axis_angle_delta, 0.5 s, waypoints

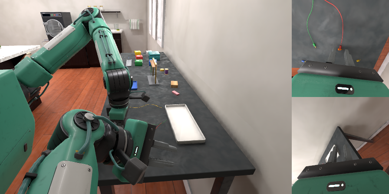R 563 -91 146, 82 17 -54, -34 -61 -71, 22. L 447 136 40, 0 0 -100, -21 -98 0, 28. Camera 479 -327 436, 11 87 -48, 99 -13 -1

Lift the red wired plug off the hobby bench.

right position: 0.0 0.0 0.0
left position: 1.3 -0.2 -3.1
